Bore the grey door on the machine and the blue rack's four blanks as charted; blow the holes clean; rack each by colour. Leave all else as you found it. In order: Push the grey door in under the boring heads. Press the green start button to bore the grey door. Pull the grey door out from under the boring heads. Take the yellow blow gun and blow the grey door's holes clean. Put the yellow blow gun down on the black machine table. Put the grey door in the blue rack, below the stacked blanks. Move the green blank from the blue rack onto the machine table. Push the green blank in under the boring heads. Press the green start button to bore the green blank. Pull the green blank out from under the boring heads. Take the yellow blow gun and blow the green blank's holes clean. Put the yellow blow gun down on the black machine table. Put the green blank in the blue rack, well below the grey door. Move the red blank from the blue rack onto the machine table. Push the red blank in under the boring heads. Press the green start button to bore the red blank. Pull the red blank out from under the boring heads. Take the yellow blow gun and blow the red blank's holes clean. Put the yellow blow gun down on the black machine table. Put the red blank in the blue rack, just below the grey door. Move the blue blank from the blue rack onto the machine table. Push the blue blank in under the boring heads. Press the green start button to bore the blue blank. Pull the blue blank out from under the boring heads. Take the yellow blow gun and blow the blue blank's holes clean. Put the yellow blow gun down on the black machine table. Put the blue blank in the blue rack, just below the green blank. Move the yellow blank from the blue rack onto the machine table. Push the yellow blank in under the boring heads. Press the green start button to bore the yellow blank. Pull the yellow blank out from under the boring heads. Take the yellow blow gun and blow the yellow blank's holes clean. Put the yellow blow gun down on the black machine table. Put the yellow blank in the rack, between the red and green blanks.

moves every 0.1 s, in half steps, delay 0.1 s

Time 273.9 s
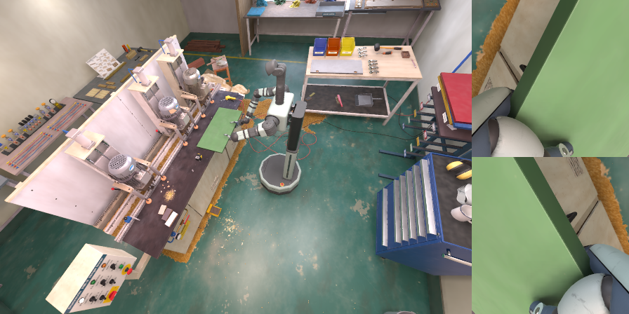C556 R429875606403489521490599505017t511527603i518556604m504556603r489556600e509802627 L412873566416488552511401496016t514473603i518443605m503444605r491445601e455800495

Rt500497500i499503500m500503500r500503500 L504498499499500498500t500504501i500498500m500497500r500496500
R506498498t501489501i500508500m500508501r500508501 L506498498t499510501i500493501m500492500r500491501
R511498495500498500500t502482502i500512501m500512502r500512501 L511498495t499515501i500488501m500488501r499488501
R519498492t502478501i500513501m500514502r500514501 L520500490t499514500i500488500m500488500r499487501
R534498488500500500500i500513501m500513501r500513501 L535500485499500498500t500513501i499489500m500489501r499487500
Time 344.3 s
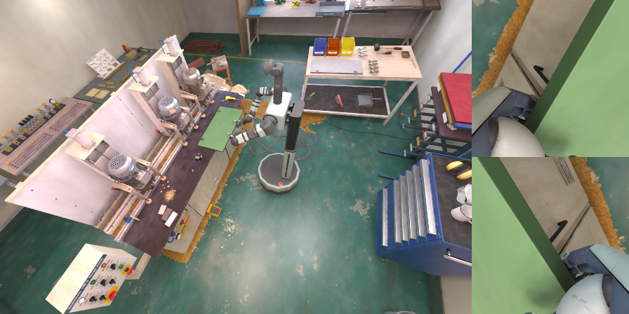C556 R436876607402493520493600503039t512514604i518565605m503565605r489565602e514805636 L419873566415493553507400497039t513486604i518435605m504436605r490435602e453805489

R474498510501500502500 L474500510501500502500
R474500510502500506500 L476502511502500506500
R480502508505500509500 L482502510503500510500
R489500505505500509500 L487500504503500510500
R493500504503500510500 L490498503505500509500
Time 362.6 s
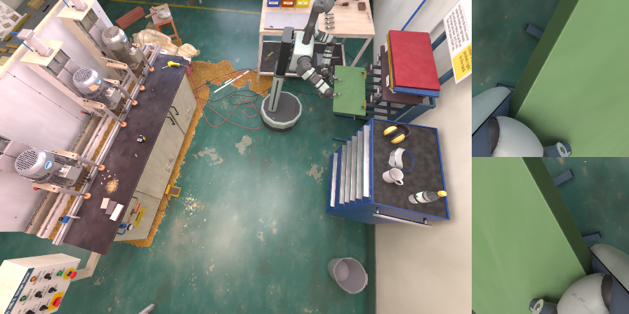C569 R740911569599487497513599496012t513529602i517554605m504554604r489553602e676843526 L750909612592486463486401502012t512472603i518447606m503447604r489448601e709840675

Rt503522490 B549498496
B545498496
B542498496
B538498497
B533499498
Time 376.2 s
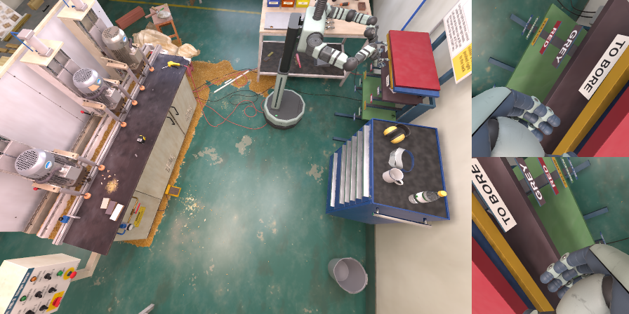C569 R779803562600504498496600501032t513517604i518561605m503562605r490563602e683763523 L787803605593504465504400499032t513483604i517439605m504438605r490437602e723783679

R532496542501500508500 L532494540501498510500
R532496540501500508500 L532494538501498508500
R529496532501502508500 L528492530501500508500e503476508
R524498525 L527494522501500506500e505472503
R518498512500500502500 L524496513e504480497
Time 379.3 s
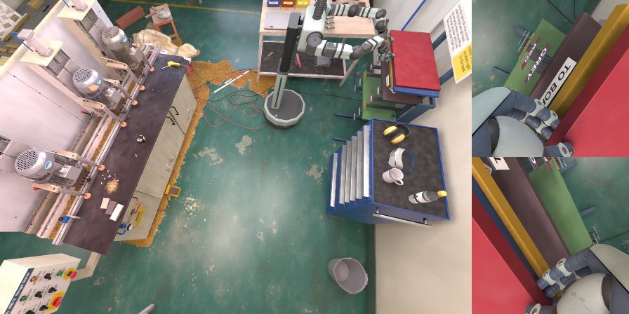C569 R793804574599515497486599502016t513524604i518552607m503554605r490546602e695761544 L804801616593514466514401497012t513472604i519448605m504447605r490447602e725774680

Rt506539477i499472486m501489495 Lr501506498
Ri498471485m501489495r500499500 L502500500500500500500
hold
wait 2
R500496498 L496498501
R492496499 L490498501
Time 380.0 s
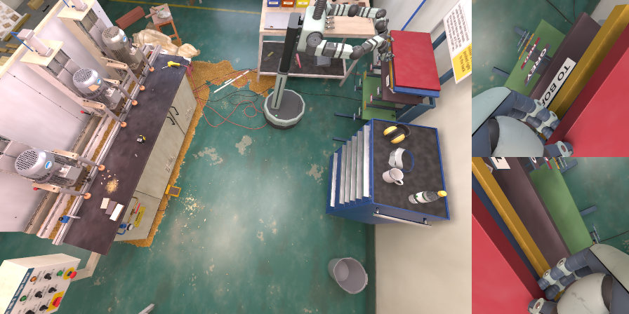C569 R793803574599514497486599502011t513528603i518551606m504551604r490545602e695760544 L804801616593514466513401497012t513472604i518448605m505447605r490447602e725774680

R478496501 L477498505
R464496505t505535480i498472486m500490496 L463498507
R451494509500502500500t505536479i498472485 L451496511
R445494512t506538477i498471484m500489495 L449496511500502500500
R451496509t506533479i498476487 L451496511e499492524
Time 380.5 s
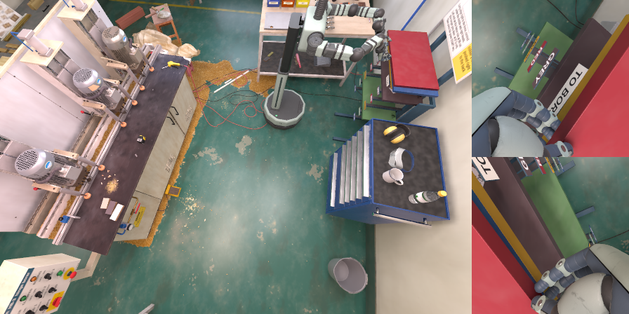C569 R789803574599514497486599502004t512532602i518548605m504549604r490545602e694760540 L799801617593514466513401497012t513472604i518448605m505448605r490449601e724776684

R455498508t506522485i498479489m501493498r500497500 L453496513e499482524
R455498510500502500500 L453496513500500500500e499482524
R455496510t501489507i500503502m500503503r500498500 L451496513e499482522
R455496510t501493506i500500502m499500503r500499500 L453494513e498480516
R461496510m499499502 L459494510500502500500e496476515
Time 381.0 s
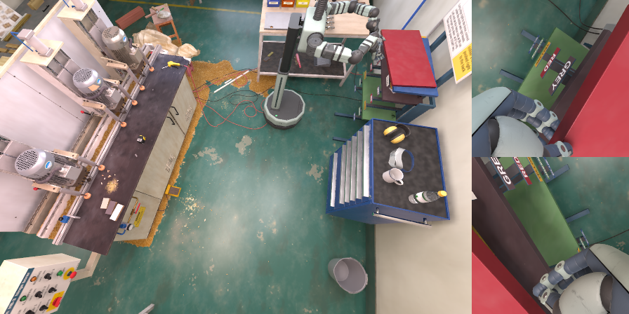C569 R777803577599514496486599503000t512542599i518543604m504545603r490543602e691761535 L788802619593513465513401497012t513472604i518448605m505447605r490449601e723772690

R475500506t501498503m500496501 L476496503m499514493r500503499
Rt501500500i499496499m500499500
Rt501504499i499495498m500499499
Rt501503499i499496499m500499499 L496498501
R496498501t501504499i500496499m500498499 Lt506467481i499523489m501512494
Rt501500500i500500499m500502500r499504501 Lt502485495i499510497m500505498r500501500
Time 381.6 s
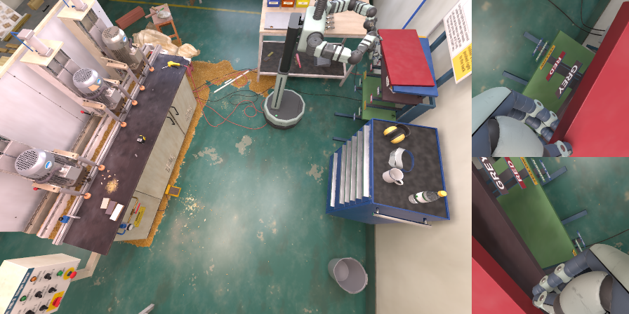C569 R771803578599514495486599503000t511537604i518543606m503544605r490542602e690760533 L783801620592514464513401497012t513472604i518448605m503447605r490449601e723769693

Rt501489501i500509501m500510501r500509500 Lt500501500i501500500m499500500r500499500e500494498
Rt501481500i500518500m500514500r500518501 Li501499500m500499500
Rt501482500m500514500r501514500 L498498498r500498500
Ri500514499m500511500r500509500 Lt500500499i500500499m500499500
Ri500506499m500506500r500506499 Lt500502500i500499500m500498500r500497500
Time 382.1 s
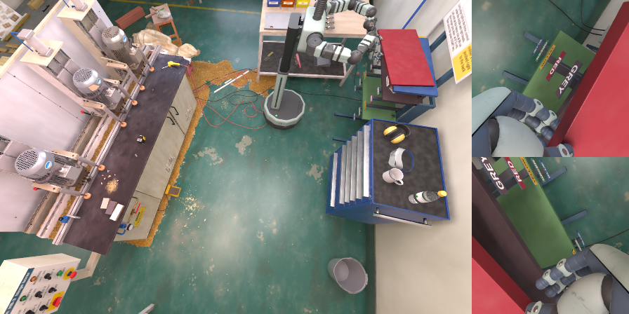C569 R771803578599514496486599503022t512522605i518556607m503557605r490557603e690760533 L783801620592514464513401497016t513474604i518445606m503445605r490448601e723768693

Lt500507500i500495500m500494500r500494500
Lt500510501i500491500m500492500r500490501
Li500493500
Lm500497500
hold
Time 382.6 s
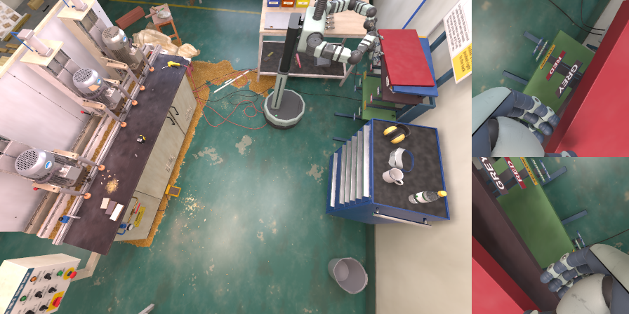C569 R771803578599514496486599503033t512517605i518562606m503563605r490563602e690760533 L783801620592514464513401497032t513483604i518438606m503437606r490439602e723768693

Lm500501500
hold
Le502490502
L496498501
Li500501500
hold
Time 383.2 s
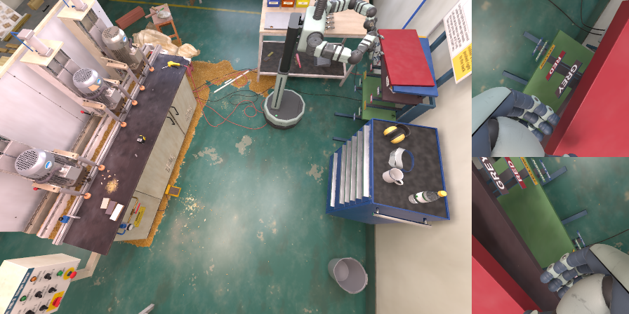C569 R771803578599514495486599503033t512516605i518562606m503563605r490563602e690760533 L783801620592514464513401497035t512484604i518437606m503438606r490437602e723767693

R496498499
R495498497 L494498499
R497498494 L490498497e502492498
R497498482500496500500 L483496492e499482494
R500498470500494500500 L476496485500498500500e502472486
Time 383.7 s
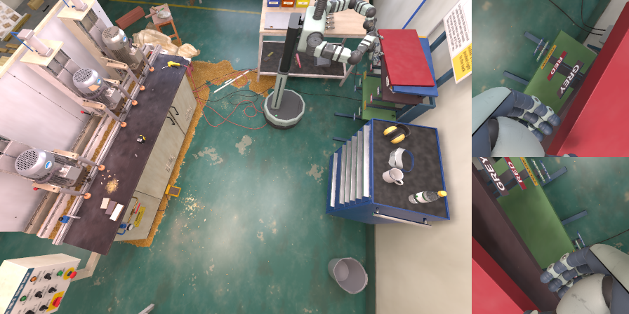C569 R771803577599514496486599503033t512516605i518562606m503563605r490563602e690760533 L782802620592514464514401497034t512485604i518438606m503438606r490437602e723766693

R500498460500494498500 L474498473500496500500e506472471
R499500452500492500500 L479498463500494500500e508470454
R499498450500492500500 L485496452500492498500e508472440
R500500454502492500500 L492498447500490500500e506482430
R500500458502494500500 L495498448500490500500e504488429
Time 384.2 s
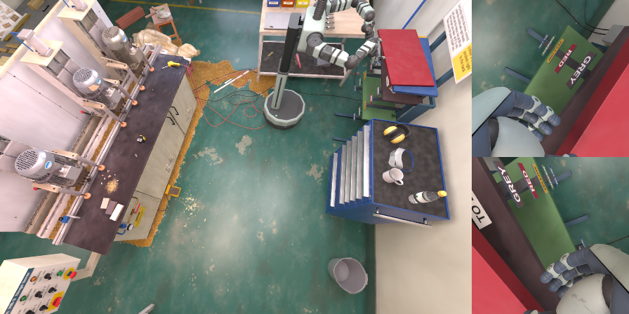C569 R772803565599514502486599502033t512516605i518562606m503563605r490563602e684761524 L777801611594513469513401498034t512485604i518438606m503438606r490437602e724758684

R500498460500494500500 L495498452500490500500e500492431
R500498472 L497498464500492500500e498494446
R497498482500496498500 L497498478500494500500e497494464
R497498492 L497498490e497492480
R498498500 Le499496492
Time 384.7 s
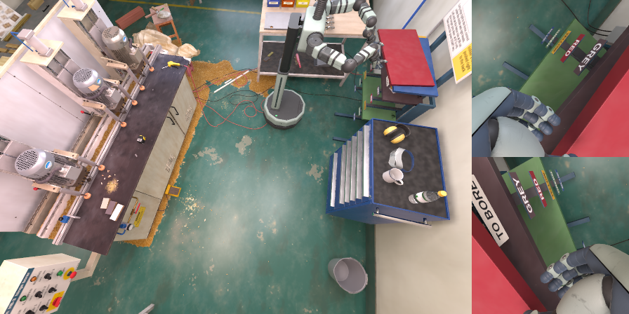C569 R772803557599514507486599502033t512516605i518562606m503563605r490563602e678762517 L777801601596514476514401499034t512485604i518438606m503438606r490437602e725755669

hold
hold
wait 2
L496498503
L497498505
R497498505
